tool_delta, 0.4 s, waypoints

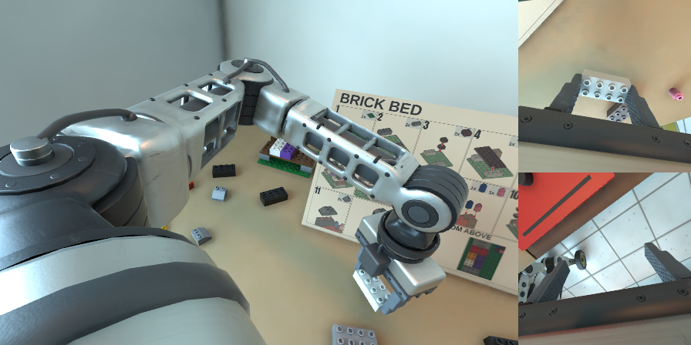R 583 285 -320, 0 100 0, 58 0 -81, 110. L 192 417 200, 0 100 0, 30 0 -95, 62. Base. Head 54 40. Camera 469, 0 65 76, 100 0 0

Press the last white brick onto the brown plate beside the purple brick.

R500500500 L464392394500500525490 B500500500
